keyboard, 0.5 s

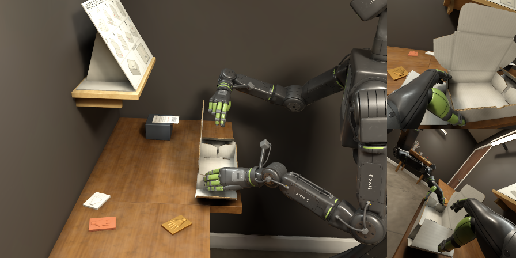R 125 635 1445, -11 89 -44, -20 -45 -87, 91, tips 15 -6 125, 23 99 125, 6 100 125, -10 40 66, -21 39 59. L 124 739 1209, -19 65 74, 98 14 13, 96, tips 15 10 123, 24 -104 125, 4 -110 125, -12 -107 122, -28 -105 102. Base. Camera 1593, 1 42 91, 100 -3 0

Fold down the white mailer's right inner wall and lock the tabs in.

R> d1 f56 w11 k11 j2 x1 L> x10 index 0 2 0 middle 0 2 0
